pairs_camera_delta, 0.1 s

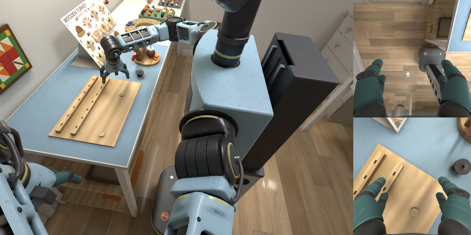R -312 -211 962, -23 32 92, 91 -27 32, 104, tips 18 -60 131, 19 60 132, -19 60 131, -19 -60 131. L -234 173 349, -8 65 75, 15 -74 66, 112, tips 19 66 131, 19 -66 131, -19 -66 131, -19 66 131. Base. Camera 1468, 8 -65 -75

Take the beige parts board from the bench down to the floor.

R: position x=-37 y=+39 z=-25 rotation rx=-7.9 ry=+8.1 rz=+6.1 grip=+1 thumb thumb_x=+0 thumb_y=+0 thumb_z=+0 index index_x=+0 index_y=+0 index_z=+0 middle middle_x=+0 middle_y=+0 middle_z=+0 ring ring_x=+0 ring_y=+0 ring_z=+0 | L: position x=+0 y=+0 z=+0 | base forward=+0 left=+0 turn_left=+0.0
